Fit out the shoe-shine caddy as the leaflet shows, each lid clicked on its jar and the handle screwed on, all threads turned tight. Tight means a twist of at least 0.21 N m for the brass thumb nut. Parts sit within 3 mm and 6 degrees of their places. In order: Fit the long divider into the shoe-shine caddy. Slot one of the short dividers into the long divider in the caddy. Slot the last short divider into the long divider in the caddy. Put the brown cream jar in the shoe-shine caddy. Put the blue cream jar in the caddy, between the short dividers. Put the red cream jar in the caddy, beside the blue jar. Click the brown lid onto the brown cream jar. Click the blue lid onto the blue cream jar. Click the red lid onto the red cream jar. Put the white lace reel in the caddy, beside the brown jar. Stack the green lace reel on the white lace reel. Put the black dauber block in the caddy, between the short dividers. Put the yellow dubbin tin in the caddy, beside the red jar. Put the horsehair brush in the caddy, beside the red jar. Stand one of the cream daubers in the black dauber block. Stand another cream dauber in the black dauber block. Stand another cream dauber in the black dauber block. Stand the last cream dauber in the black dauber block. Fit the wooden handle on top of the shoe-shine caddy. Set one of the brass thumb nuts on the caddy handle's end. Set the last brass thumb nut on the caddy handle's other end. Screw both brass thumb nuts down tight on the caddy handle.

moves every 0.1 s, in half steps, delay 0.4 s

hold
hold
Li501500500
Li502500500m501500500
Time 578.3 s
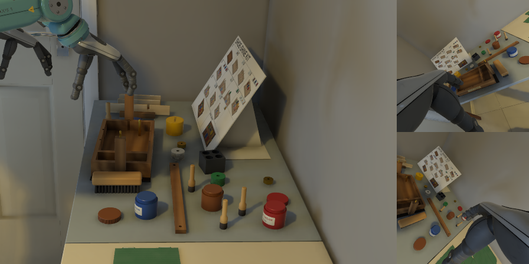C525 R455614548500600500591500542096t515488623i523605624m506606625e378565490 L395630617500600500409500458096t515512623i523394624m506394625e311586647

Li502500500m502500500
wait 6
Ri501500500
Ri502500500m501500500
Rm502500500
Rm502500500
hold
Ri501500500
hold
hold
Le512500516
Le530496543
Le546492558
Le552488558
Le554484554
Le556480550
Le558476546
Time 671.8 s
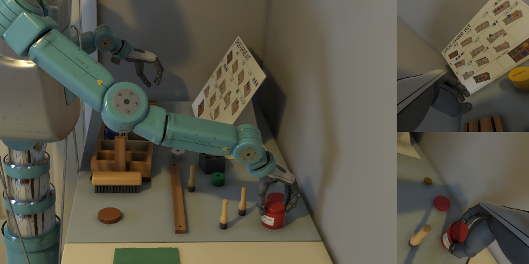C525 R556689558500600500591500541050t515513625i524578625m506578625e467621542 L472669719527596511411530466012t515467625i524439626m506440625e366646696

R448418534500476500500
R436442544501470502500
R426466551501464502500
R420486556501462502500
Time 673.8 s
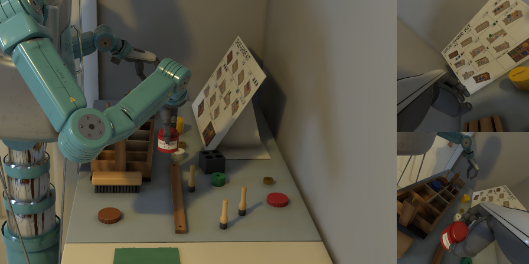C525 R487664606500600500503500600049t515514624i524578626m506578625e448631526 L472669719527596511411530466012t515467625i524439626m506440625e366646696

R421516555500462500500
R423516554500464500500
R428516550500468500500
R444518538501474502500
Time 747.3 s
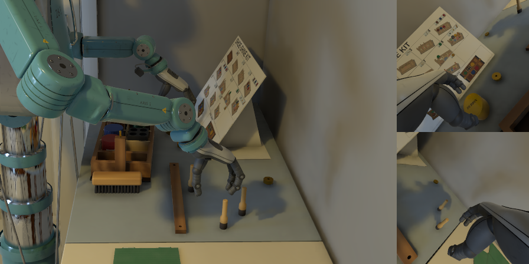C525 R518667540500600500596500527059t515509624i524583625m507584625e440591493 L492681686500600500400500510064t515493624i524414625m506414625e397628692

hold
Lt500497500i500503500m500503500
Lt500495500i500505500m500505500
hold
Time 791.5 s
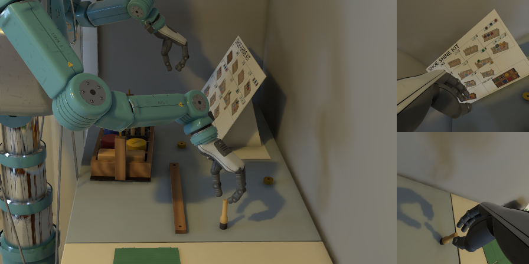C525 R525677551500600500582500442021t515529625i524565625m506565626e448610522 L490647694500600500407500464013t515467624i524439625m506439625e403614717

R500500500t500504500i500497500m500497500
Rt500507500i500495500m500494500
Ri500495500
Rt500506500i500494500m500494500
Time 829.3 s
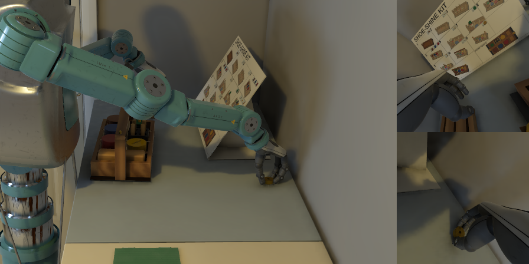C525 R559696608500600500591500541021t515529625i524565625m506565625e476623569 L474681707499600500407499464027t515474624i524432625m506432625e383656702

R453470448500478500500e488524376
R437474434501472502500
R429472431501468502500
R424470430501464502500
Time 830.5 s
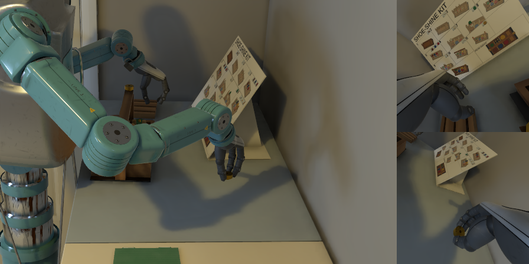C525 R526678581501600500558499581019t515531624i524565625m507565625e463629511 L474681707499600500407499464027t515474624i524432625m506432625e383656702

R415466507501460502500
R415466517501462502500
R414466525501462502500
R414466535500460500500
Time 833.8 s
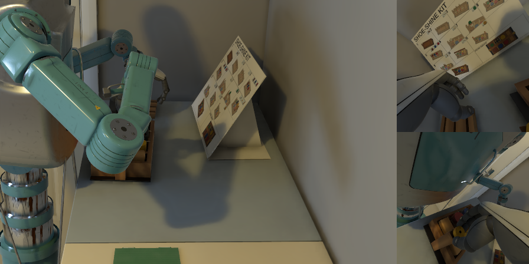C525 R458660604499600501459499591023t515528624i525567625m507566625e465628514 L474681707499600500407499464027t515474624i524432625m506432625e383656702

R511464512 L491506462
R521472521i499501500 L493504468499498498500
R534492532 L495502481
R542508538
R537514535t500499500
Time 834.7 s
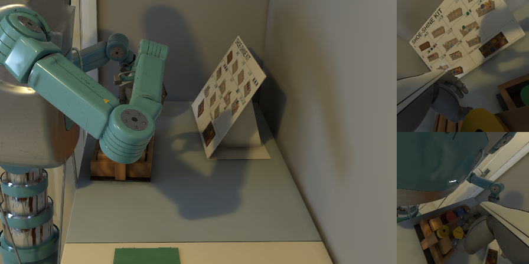C525 R465654611499600501458499591031t515524624i524570625m507570625e471626522 L472682699500600500407500464032t515477624i524429625m506429625e380658697

hold
hold
R500492500e499488498 L500492500e499494498
R500478500e494478499 L500480500e499482496
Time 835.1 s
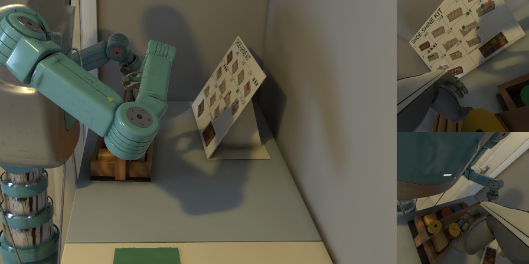C525 R468656614500600500458500591032t515523624i524570625m507570625e472626525 L472682699500600500407500464032t515477624i524429625m506429625e380658697

R500464500e491468502 L500466500e501470494
R500456500e490462503 L500454500e502464496
R500446500e492454503 L500444500e505462496
R500448500e492454503 L500448500e505462496
R500454500e491458502 L500456500e500462497
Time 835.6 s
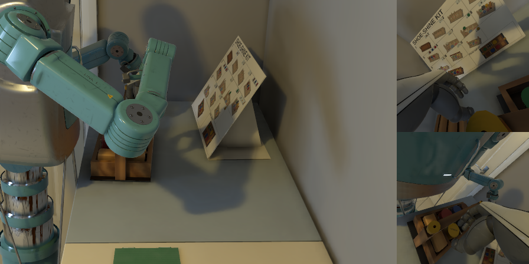C525 R468654614500600500458500591032t515523624i524570625m507570625e472624525 L472680700500600500407500464032t515477624i524429625m506429625e381656697

R500460500e491460502 L500460500e499462496
R500460500e491460502 L500460500e499460496
R498458501e491460502 L500458500e500460497
R498456501e491458502 L500456500e500460497
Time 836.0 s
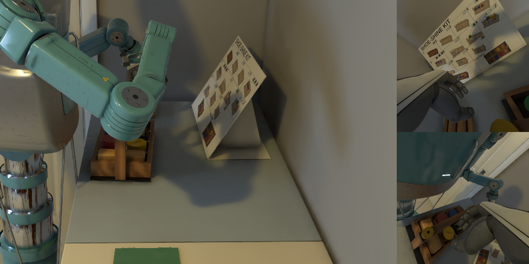C525 R468644614500600500459500591032t515523624i524570625m507570625e470615526 L472670700500600500407500464032t515477624i524429625m506429625e382648696

R500458500e491458502 L500458500e499460496
R502458499e491460502 L502458499e499460496
R502460499e491462502 L502460499e499460496
R500468500e490464500 L500468500e495460494
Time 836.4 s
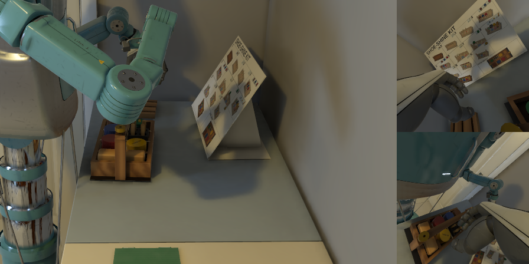C525 R468634614500600500458500591032t515523624i524570625m507570625e468606526 L472660700500600500407500464032t515477624i524429625m506429625e382639695

R500480500e491476502 L498480501e494468492
hold
hold
hold
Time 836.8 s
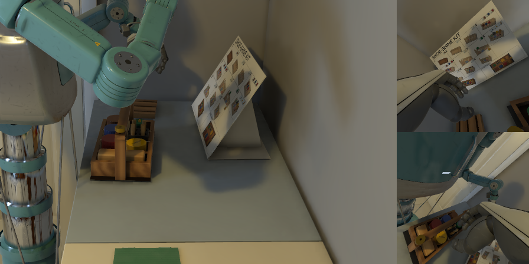C525 R468624614500600500458500591032t515523624i524570625m507570625e467597527 L472650699500600500407500464032t515477624i524429625m506429625e382631694

hold
hold
B498499500
B490493500
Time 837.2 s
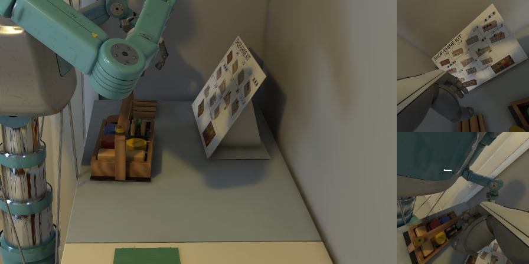C525 R468622614500600500458500591032t515523624i524570625m507570625e465594527 L471648700500600500407500464032t515477624i524429625m506429625e381627693

B479483500
B470475500
B467474500
B472478500
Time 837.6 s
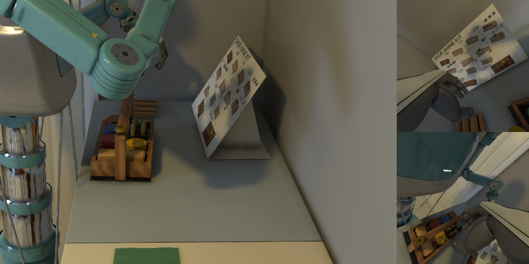C525 R468622614500600500458500591032t515523624i524570625m507570625e465594527 L471648699500600500407500464032t515477624i524429625m506429625e381627693

B483487500
hold
hold
L504502502
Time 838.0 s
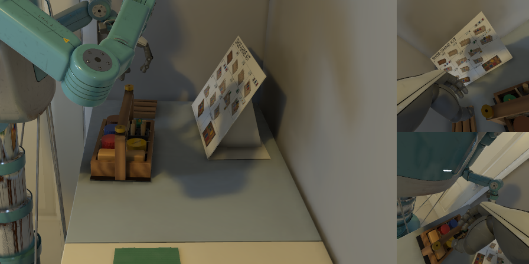C525 R455622601500600500458500591032t515523624i524570625m507570625e454594517 L458648687500600500407500464032t515477624i524429625m506429625e370627683

hold
hold
hold
hold
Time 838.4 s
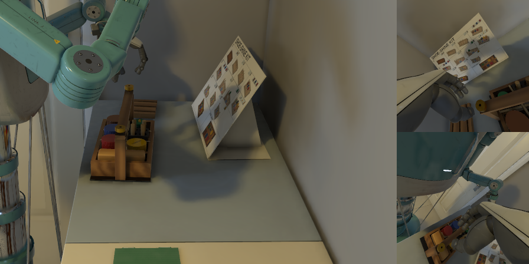C525 R453622600500600500458500591032t515523624i524570625m507570625e450594513 L457648686500600500407500464032t515477624i524429625m506429625e366627679

R502522503 L500508493
R506546505 L496514485
R510570510 L495516484500502500500
R515586513 L497514487
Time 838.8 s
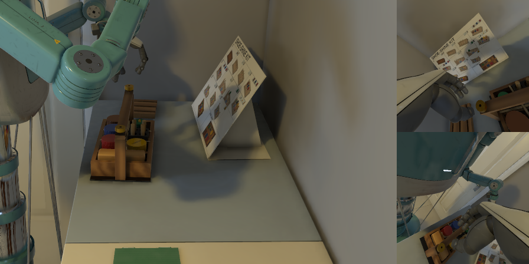C525 R453622600500600500458500591032t515523624i524570625m507570625e450594513 L457648686500600500407500464032t515477624i524429625m506429625e366627680

R515592513 L500510493
R514588512
R510568510 L499500498
R506546508
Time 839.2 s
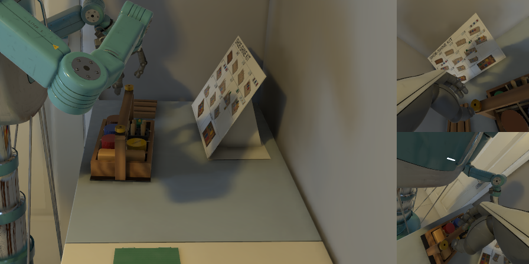C525 R455633602499600500458500591032t515523624i524570625m507570625e448598514 L456651683500600500407500464032t515477624i524429625m506429625e365627678

R502522503
hold
hold
hold
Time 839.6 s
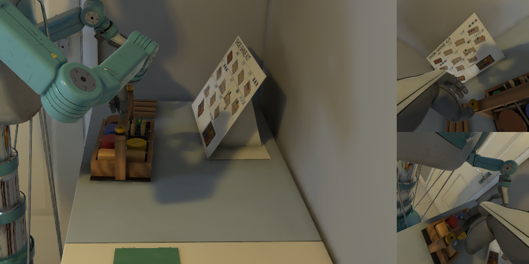C525 R457649604499600500458500591032t515523624i524570625m507570625e444604517 L456652682500600500407500464032t515477624i524429625m506429625e364627677

hold
R501516502t501501500 L500516500t501498500i500501500
R503534500t501505499i500498500m500498499 L500532500t501493499i499503499m500502499
R500538500t500502500i500499500m500498500 L500538500t500498500i500502500m500502500
R499534498499500498500t500503500 L500534500t500497500
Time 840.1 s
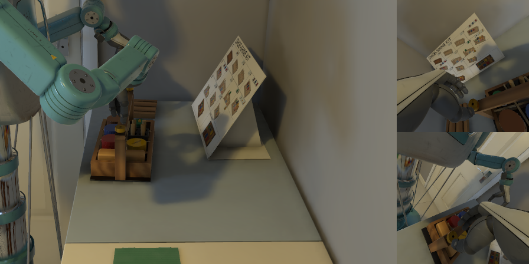C525 R457652604500600500458500591032t515523624i524570625m507570625e444605518 L456651682500600500407500464032t515477624i524429625m506429625e364627677

R500520500t500507498i500497499m500496499 L500520500t500493498i500504499m500504499
R500506500t500501500i500499500m500499500 Lt500499500i500501500m500501500
Rt500505499i500497500m500497499 Lt500502500
Rt501510498i499496500m499496499 L501500502t500503501m500499501
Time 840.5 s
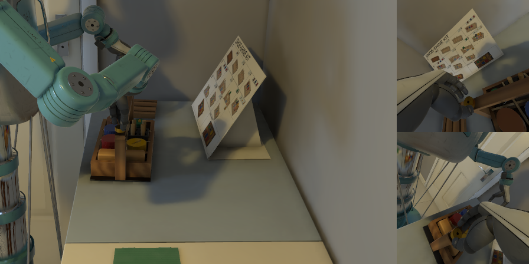C525 R458658604500600500458500591028t515526624i524569625m507568625e442607519 L456658682500600500407500464027t515473624i524432625m506431625e363627676

Rt501510498
Rt500507498i500497499m500496499 L501500502501500502500
R498500501501494502500t500504500i500498500m500498500 L501500502501498502500
R500500503501462502500t500502500i500499500m500499500 L501500502500492500500t500499500
R498500501500430500500t500501500i500501500 L500500500500486500500
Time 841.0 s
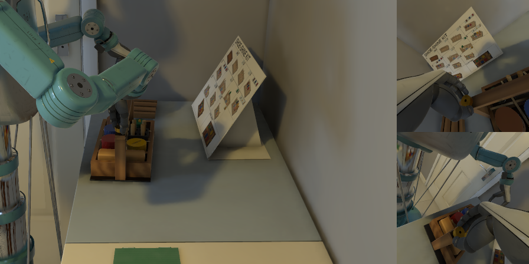C525 R458660604500600500458500591022t515529623i523566625m506566624e442607519 L456659682500600500407500465027t515474624i524433625m506432625e362627675

R501500502500412500500t499501500 L500500500500482500500e505506484
R501500502500408500500t498500500m501500500 L500500500500482500500e506504491
R500500503500408500500i500501500m501501500 L500500500500482500500e505502494
R498500501498408501500m500500501 L500500500500480500500e506502495
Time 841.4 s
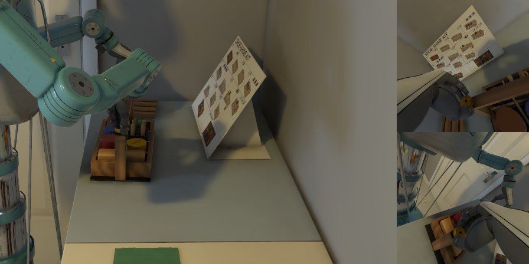C525 R458660604500600500448500586022t516529624i523565625m506566625e443607521 L456659683500600500407500462028t515475625i524433625m506432625e363627674

R500500500498408501500 L500500500500480500500t501499499
R498498501499414498500t500503499i500499500m500498500e511462577 L500500500500482500500t501495499i500502500m500503500e508504497
R498498501499440498500t501509497i500496499m500496498 L500500500500484500500t500499500i500505500m500505500e508502504
R500500500499470498500t501517495i499492498m500493497 L500500500502488499500m500505500
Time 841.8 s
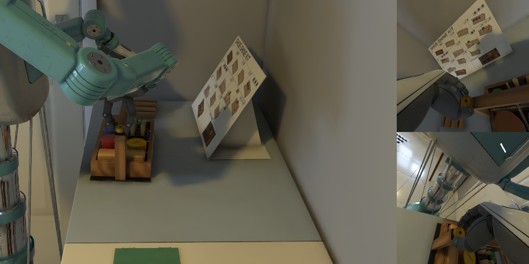C525 R458660604500600501407500536024t515528624i524567625m507566625e450601537 L456659683500600500413500450027t515475625i524433625m506432625e364628672

R500500500500496500500t501517495m499493497 L500500500500498500500i500505500m500505500e502498509
R499498498500516500500t501518494i499492498m499493497 L500500500500514500500t500498500i500501500m500501500e493492528
R499500498500550500500t501516496i499493499m500494498 L500500500500550500500t501491498i499503499m500504498
R497500500500584500500t502514496i499495499m500495498e503518425 L497500500500586500500t502482495i499506498m500506497
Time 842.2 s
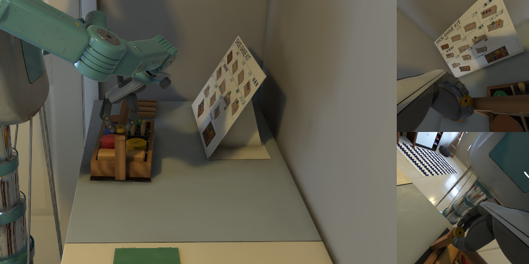C525 R458660604500600500402500479022t515528624i523566625m506565625e452594553 L456659683500600500421500439024t515474624i524435625m506435625e365629671

R498500501500602500500t502516496i499494499m500494498 L498500501500602500500t501477493i498509497m499509496
R500500500500606500500t503518495i499493498m500493498 L498500501498606501500t500479494
R500500500501606502500t503519494i499492498 L500498500498606501500i498510497m499511496
R500500500501606502500m500493497 L500500500498606501500e547402615
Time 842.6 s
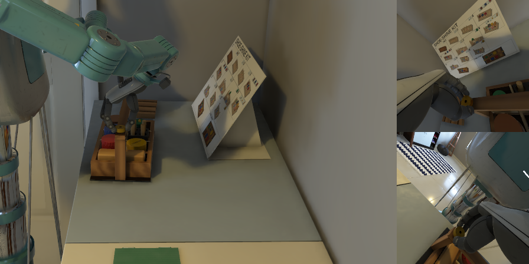C525 R458660604500600500400500492019t514530624i523564625m506563624e452595550 L456660683500600500413500450021t516474625i524438625m506437625e364627678

R497500500500606500500 L500500503497604500500
R497500500500606500500 L501498504497604500500e569448551
R498500501502606499500 L501498504498604501500
R498500501502604499500 L501500504500606500500
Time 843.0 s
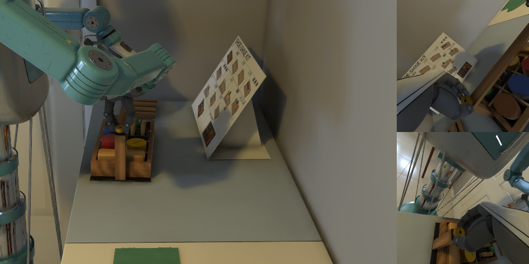C525 R458660604500600499422501562019t514530624i523564625m506563625e449601529 L456660682499600501403499525019t516471624i523438625m506437625e364609707

R498500501502604499500 L500500503499606498500t498480493
R498500501502604499500 L501498502498606501500
R500500503500606500500 L501498502498606501500
R501500502500606500500 L501498502500606500500
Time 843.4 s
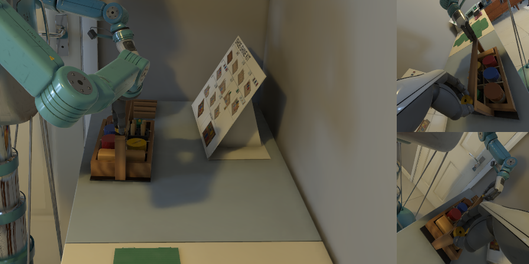C525 R458660604500600499489501599019t514530624i523564625m506564624e441606513 L456660682499600501447499585019t517471624i523437625m506437625e378598719

R501500502499606498500 L501498502500606500500
R501500502499600498500 L503498500501600502500e579484478
R501498502499564498500 L503498500501564502500
hold
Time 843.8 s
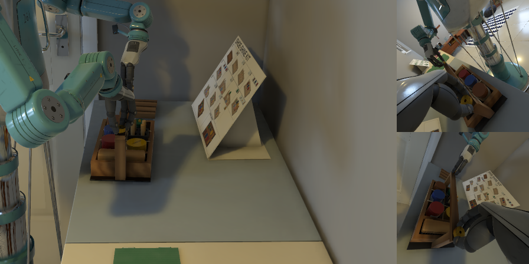C525 R457660604499600500561501580019t514530624i523564625m506564625e427618514 L456660682500600500521500598018t515471624i523437625m506437626e396601715

hold
Lt499487496i500507498m501509496
Rt505519494i499491497
Lt499486496m500509496
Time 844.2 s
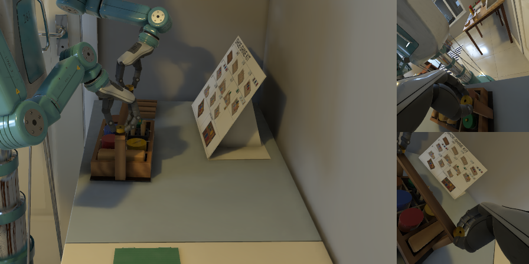C525 R457660604499600501596500526019t514530624i523564625m506564624e414627528 L456660683499600500576500564018t515471624i523438625m506437626e411599710

R501500502500502500500t502510498i499496499m500496499 L501498502500502500500t500492498i499504499m499505498
R501500502500506500500t499500500i499500500m500501500 L503498500500506500500t501500500i499500500m499500500
R501500502497502500500t499499500i500501500 L503500500500502500500t500501500i499499500m500499500
R500500500497492500500t500499500i500502500m500502500 L503500500500492500500t500502500i499499500m500499500
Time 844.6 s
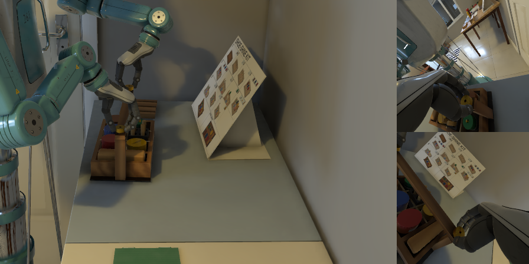C525 R457660604500600500597500525019t514530624i524564625m506564624e414627529 L456660682499600500577500563019t514471624i524438625m507437626e411599710

R500502500500468500500i500502500m500502500 L500500500502468499500t500502500i500499500m500499500
R500502500500434500500 L500500500500434497500t500503500i500498500m500498500
R500500500500410500500t500500499 L500500500499410498500t500501500i500498499
R502500499501400502500 L500500500500400500500m500499499
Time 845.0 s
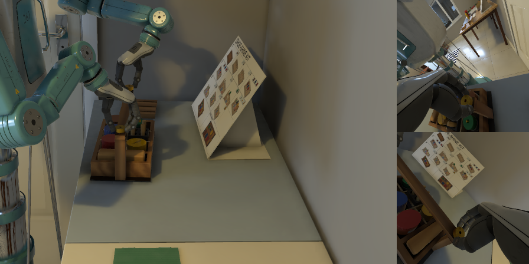C525 R457660604500600500597500523022t514528624i523565625m506565625e413628530 L456659682499600500579500562022t515472624i524436626m506435626e412599710

R502500499501396502500 L500500500500396500500e419476539
R502500499501396502500 L500500500499396498500i500499500
R502498499501396502500 L498500501499396498500
R502500499501396502500 L498502501500396500500
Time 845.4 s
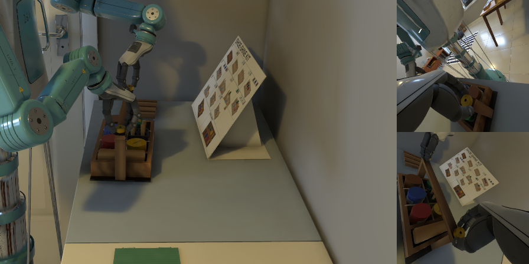C525 R457660604500600499579500561025t514527624i523567625m506567625e420623520 L456659682500600501546499589027t515475624i524433626m506432626e403599714

R503500500501396502500 L499502498500398500500e435470517
R503498500500400503500 L499500496499402498500e426518489
R501498502500402503500 L499500496499404496500e415572451
R498498501501398502500t500499501 L499500498500400497500e419600421
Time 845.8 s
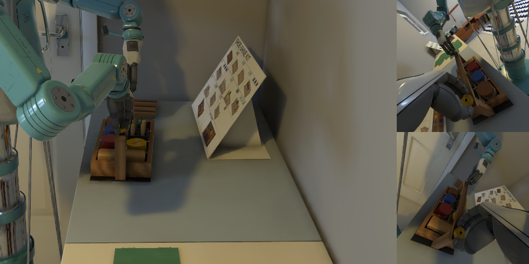C525 R457660604500600499515501599025t514527624i523567625m506567625e437609511 L456659683499600501471499596027t515475624i524433625m506432625e386593722

R500498500500396500500 L500500503502396499500
R500500500500396500500 L501500504502394499500
R501500502498396501500 L500500503503392500500
R500500500498394501500t501500500 L500500500503394500500
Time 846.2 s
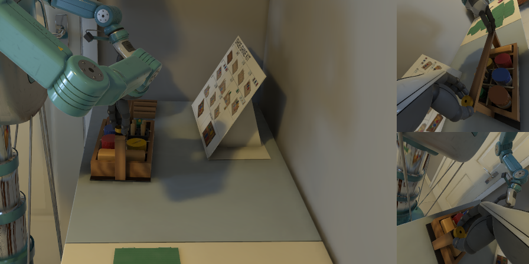C525 R458660604500600499452501588025t514527623i523567625m506567625e448600521 L456660682499600500420499559027t515475624i524432625m506432625e371596719

R500498500499408498500t501505500i500496500m500497500 L500500497503408500500t500495500i500504500m500505500
R500500500499444498500t501506500m500496500 L500500497503442500500t501500500
R500500500499476498500t500501500i500496500 L500500497501476502500i500504500m500505500
R500500500497498500500i500501500 L500502497501500502500i500504500m500505500
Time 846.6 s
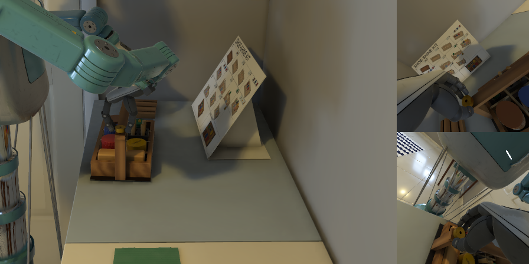C525 R458660604500600501402499521026t514526624i523567625m506567625e453596542 L456659683500600500403500478028t515475624i524432625m506432625e362618696

R500502500497524500500t501508498i500497499 L500502497501524502500i500504500m500505500
R500502500499564498500t502517495i499493498m500495498 L499502498500562500500t500499500i500505500m500500499
R499500498500592500500t503523493i499490497m500491497e503522412 L499502498500592500500t500492498i499502499m500503498
R499500498500602500500m499491496 L499500498498604501500t500484496i499505498m500506497
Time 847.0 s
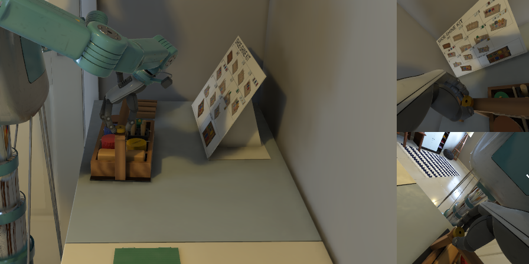C525 R458660604499600501403500476022t515527625i524565625m506564625e453593553 L456659683500600500423500437024t515475625i524436625m506437625e366627678

R499500498500606500500i499490497 L499500498498606501500t501478493i498509496m500510496
R499500498500606500500 L498500497498608501500t501480494i498510496
R499500498503604500500i498490497m500492497 L498498497498604501500i498511496e560390602
R499500498503600500500 L499498498498600501500
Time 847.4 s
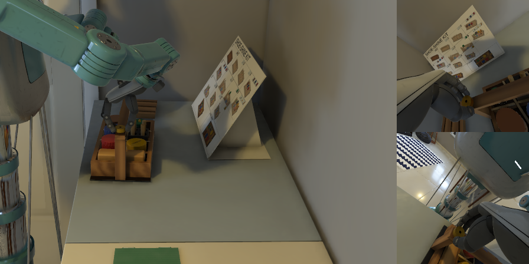C525 R458660604500600500401500515019t514529624i524564625m507563625e453595544 L456660683500600501404500472021t515475624i524438626m506439625e362620692

R497500500503600500500 L498498501498596501500e571448537
R497500500500600500500 L498498504498598501500
R497500500500602500500 L498498504498604501500
R497500502502604499500 L498498501498606501500
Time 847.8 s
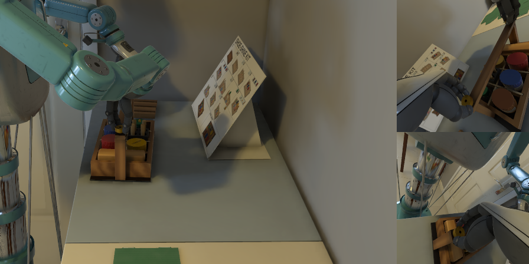C525 R458660604500600499440501580018t514530624i524564625m506563624e448601523 L456660682499600501412499547019t515472624i524438625m507439625e370598718

R497500502502606499500 L498498501498606501500
R498500501502606499500 L500498503500606500500
R500500503502606499500 L500498503501606502500
R500500503499608498500 L500498503501606502500
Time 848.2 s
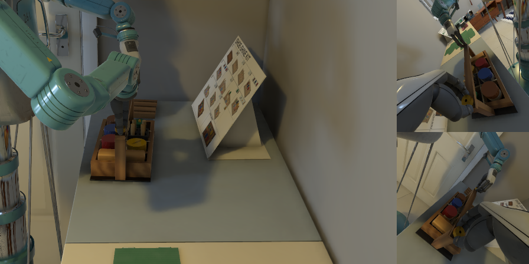C525 R458660604500600499499501600018t514530624i524564625m506563625e440606511 L456660682500600501457499590018t515472624i524437625m507439625e384594721

R500498503499598498500 L501498504501596502500
R500498503499560498500 L501498504501558502500
hold
hold
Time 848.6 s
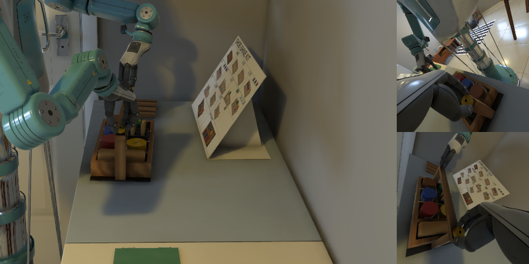C525 R458660604499600500576500565018t514530624i524564625m506563625e424620517 L456660682500600500542500591018t515472624i524437625m507439625e402599714

L500500500500500500500
hold
hold
Rt505521493
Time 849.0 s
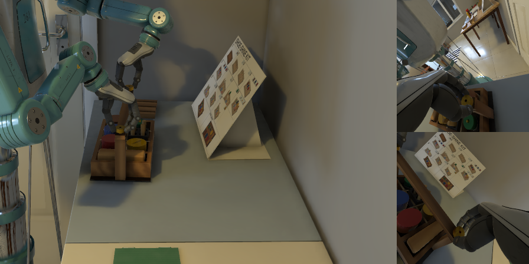C525 R457660604499600500597501525018t514530624i524564625m506563625e415627528 L456660682499600500578501563019t515472624i524437625m507439625e411600709

hold
R501498502500502500500t503512497i499494498m500495498 L501500502t502490498i499506498m499506498
R502500503500506500500t500501500i500499500m500499500 L502498503502504499500t500499500i500501500m500501500
R502500503500504500500t499499500i500501500m500501500 L501498504502502499500t500501500i500499500m500499500e503488508
